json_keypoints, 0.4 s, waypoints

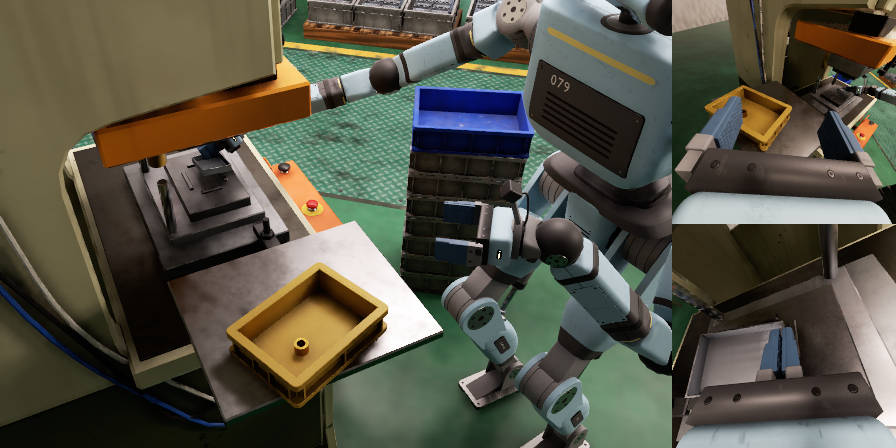R 748 -733 919, 92 5 -38, -4 -97 -23, 2. L 620 178 1255, 72 -69 -7, -70 -71 -6, 94. Camera 1164 782 1940, -37 -67 -65, -87 49 0
{"right": {"points": [637.7, -739.4, 964.9, 748.8, -722.8, 921.5, 747.9, -744.2, 916.3]}, "left": {"points": [534.6, 261.7, 1263.4, 580.6, 137.6, 1251.5, 660.3, 219.0, 1258.2]}}

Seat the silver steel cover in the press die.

{"right": {"points": [665.0, -735.6, 964.9, 775.2, -723.0, 918.0, 774.1, -742.7, 914.4]}, "left": {"points": [534.3, 262.0, 1263.7, 580.3, 137.9, 1251.9, 660.0, 219.2, 1258.5]}}
